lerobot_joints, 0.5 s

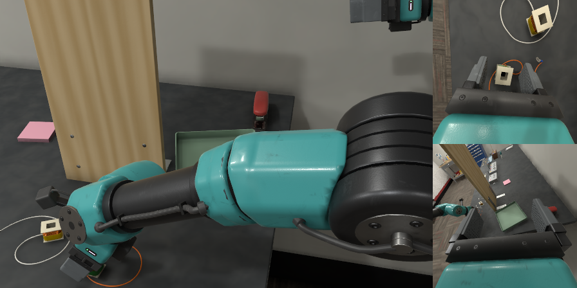R joints -14 0 143 22 -44 157, 491 -262 346, 98 3 -18, 0 -98 -18, 94. L joints 2 62 62 140 -24 24, 865 166 37, 57 0 -82, -1 -100 0, 62. Camera 524 600 607, 22 -79 -57, -96 -26 0
{"right_j1.pos": -13.9, "right_j2.pos": 0.3, "right_j3.pos": 142.7, "right_j4.pos": 22.2, "right_j5.pos": -44.5, "right_j6.pos": 156.8, "right_grip.pos": 100, "left_j1.pos": 1.6, "left_j2.pos": 62.3, "left_j3.pos": 62.1, "left_j4.pos": 140.1, "left_j5.pos": -24.0, "left_j6.pos": 24.1, "left_grip.pos": 66}

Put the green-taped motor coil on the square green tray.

{"right_j1.pos": -13.8, "right_j2.pos": 0.3, "right_j3.pos": 142.7, "right_j4.pos": 22.1, "right_j5.pos": -44.5, "right_j6.pos": 156.9, "right_grip.pos": 100, "left_j1.pos": 1.8, "left_j2.pos": 63.2, "left_j3.pos": 61.5, "left_j4.pos": 139.7, "left_j5.pos": -23.6, "left_j6.pos": 24.4, "left_grip.pos": 23}
